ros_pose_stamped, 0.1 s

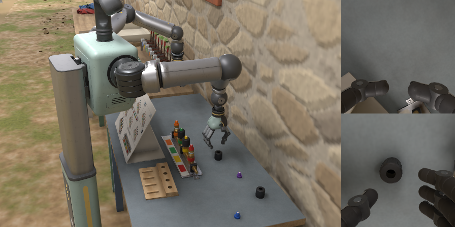R 523 -126 89, -1 -1 -100, -98 19 0, 49, tips 0 -34 145, 23 33 146, 0 33 147, -23 33 146. L 560 345 199, 1 0 -100, 63 -77 1, 20, tips 0 20 129, 23 -102 129, 0 -18 130, -23 -102 129. Base. Camera -346 -1374 1006, 40 80 -45, 89 -45 0
right_pose: {position: {x: 0.5225, y: -0.1265, z: 0.0888}, orientation: {x: 0.638, y: -0.770, z: 0.002, w: 0.006}}
right_gripper: {position: 0.0493}
right_thumb: {thumb_x: 0.0000, thumb_y: -0.0341, thumb_z: 0.1449}
right_index: {index_x: 0.0230, index_y: 0.0326, index_z: 0.1465}
right_middle: {middle_x: 0.0000, middle_y: 0.0329, middle_z: 0.1469}
right_ring: {ring_x: -0.0230, ring_y: 0.0330, ring_z: 0.1464}
left_pose: {position: {x: 0.5597, y: 0.3450, z: 0.1986}, orientation: {x: 0.942, y: 0.337, z: 0.003, w: 0.003}}
left_gripper: {position: 0.0199}
left_thumb: {thumb_x: 0.0000, thumb_y: 0.0199, thumb_z: 0.1290}
left_index: {index_x: 0.0230, index_y: -0.1023, index_z: 0.1291}
left_middle: {middle_x: 0.0000, middle_y: -0.0176, middle_z: 0.1304}
left_ring: {ring_x: -0.0230, ring_y: -0.1025, ring_z: 0.1292}
base: {forward: 0.0000, left: 0.0000, turn_left: 0.000}

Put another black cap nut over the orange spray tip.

right_pose: {position: {x: 0.5307, y: -0.1357, z: 0.0740}, orientation: {x: 0.668, y: -0.745, z: 0.000, w: 0.003}}
right_gripper: {position: 0.0494}
right_thumb: {thumb_x: 0.0000, thumb_y: -0.0344, thumb_z: 0.1449}
right_index: {index_x: 0.0230, index_y: 0.0328, index_z: 0.1465}
right_middle: {middle_x: 0.0000, middle_y: 0.0328, middle_z: 0.1469}
right_ring: {ring_x: -0.0230, ring_y: 0.0333, ring_z: 0.1464}
left_pose: {position: {x: 0.5594, y: 0.3454, z: 0.1985}, orientation: {x: 0.942, y: 0.337, z: 0.003, w: 0.002}}
left_gripper: {position: 0.0202}
left_thumb: {thumb_x: 0.0000, thumb_y: 0.0200, thumb_z: 0.1291}
left_index: {index_x: 0.0230, index_y: -0.1025, index_z: 0.1288}
left_middle: {middle_x: 0.0000, middle_y: -0.0178, middle_z: 0.1303}
left_ring: {ring_x: -0.0230, ring_y: -0.1024, ring_z: 0.1293}
base: {forward: 0.0001, left: 0.0000, turn_left: 0.000}
